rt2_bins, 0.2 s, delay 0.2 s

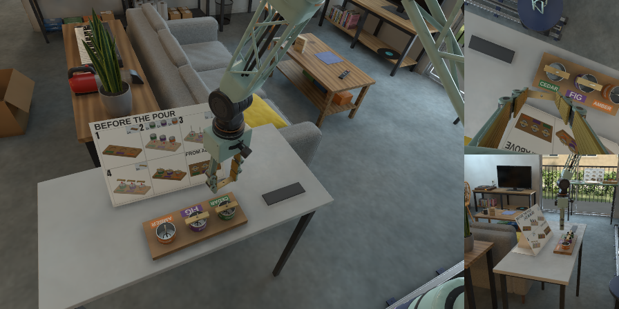R 686 299 112, 0 -1 -100, -24 97 -1, 76. Base. Camera 172 569 872, 59 -33 -73, -41 -91 8

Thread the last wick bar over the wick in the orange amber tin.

0 116 163 136 129 129 118 158 128 128 128
